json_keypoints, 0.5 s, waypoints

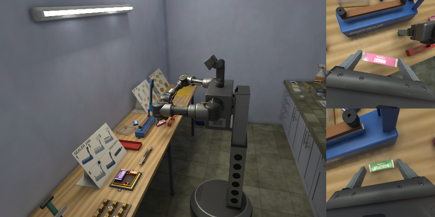R 637 -255 45, 48 -3 -87, -7 -100 0, 87. L 555 -69 133, 44 -26 -86, -51 -86 0, 101. Base. Camera -58 1616 1076, 30 -86 -41, -95 -30 -6
{"right": {"points": [578.8, -251.8, 150.1, 640.5, -201.9, 45.4, 633.3, -308.7, 45.0]}, "left": {"points": [502.0, -37.0, 236.0, 524.1, -120.9, 133.3, 586.2, -16.7, 133.2]}, "base": [0.0, 0.0, 0.000]}

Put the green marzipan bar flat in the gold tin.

{"right": {"points": [583.9, -252.6, 136.6, 645.8, -202.5, 32.0, 638.6, -309.2, 31.4]}, "left": {"points": [502.5, -36.6, 236.5, 527.1, -116.2, 133.7, 584.1, -20.6, 133.6]}}
